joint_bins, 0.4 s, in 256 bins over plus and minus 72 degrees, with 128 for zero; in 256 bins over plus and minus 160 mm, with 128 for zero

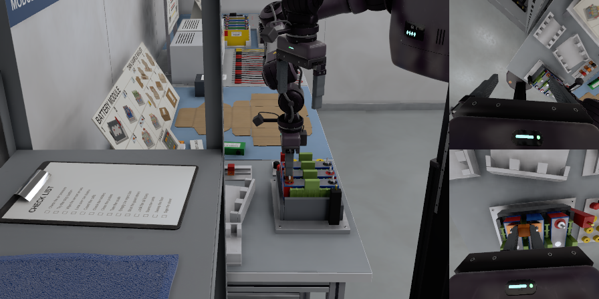R joints 60 51 -88 108 -74 -24 -4, 382 -201 138, 0 0 -100, -55 -84 0, 24. L joints 121 5 -112 79 -78 34 161, 512 -6 438, 0 0 -100, 0 -100 0, 110. Torso joints 917. Base. Camera 1206 872 829, -45 -78 -42, -86 51 -2

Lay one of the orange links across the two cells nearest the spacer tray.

133 129 125 131 127 131 131 90 128 128 128 128 128 128 128 255 127 128 128 128
